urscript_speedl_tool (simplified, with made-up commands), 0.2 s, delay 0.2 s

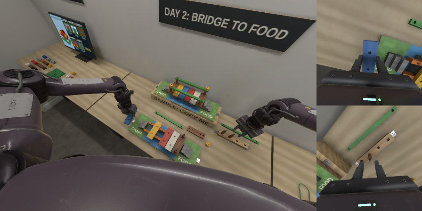R 487 631 223, 0 100 0, 38 0 -93, 33. L -195 658 364, 0 100 1, 93 0 -36, 40. Base. Head 8 56. Camera 746, 0 83 56, 100 0 0

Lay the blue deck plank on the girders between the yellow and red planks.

right: speedl(in_tool([0.000, 0.000, 0.000, 0.00, 0.00, 0.00]), a=5)
right: rq_move(180)
left: speedl(in_tool([-0.036, 0.270, -0.022, 0.00, -0.01, 0.22]), a=5)
left: rq_move(254)
set_base([0.000, 0.000, 0.00])
set_head([0.00, 0.00])
